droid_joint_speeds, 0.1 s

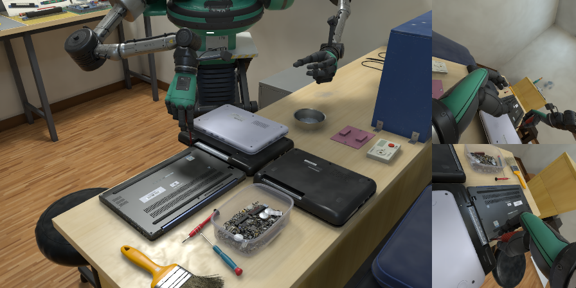R joints 55 43 -63 123 33 -100 79, 437 -121 90, -16 -1 -99, 95 -27 -15, 9, tips 15 33 124, 23 58 126, 6 56 125, -10 43 56, -22 42 51. L joints -66 59 31 137 41 22 95, 363 211 207, 37 -93 -2, -93 -36 -3, 42, tips 15 -18 124, 23 -75 126, 6 -75 125, -10 -40 66, -21 -39 60. Torso joints 228. Base. Camera 1373 -137 584, -85 8 -51, 11 99 -2

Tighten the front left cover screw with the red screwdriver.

[0.05, 0.02, 0.02, 0.07, 0.03, -0.01, -0.11, 0.99, 0.000, 0.000, 0.000, 0.000, 0.000, 0.000, 0.000, 0.000, 0.000, 0.000, 0.000, 0.000, 0.000, 0.000, 0.000, -0.02, 0.00, 0.01, 0.00, -0.01, 0.01, 0.01, 0.56, 0.000, 0.000, 0.000, 0.000, 0.000, 0.000, 0.000, 0.000, 0.000, 0.000, 0.000, 0.000, 0.000, 0.000, 0.000, 0.000, 0.000, 0.000, 0.00]
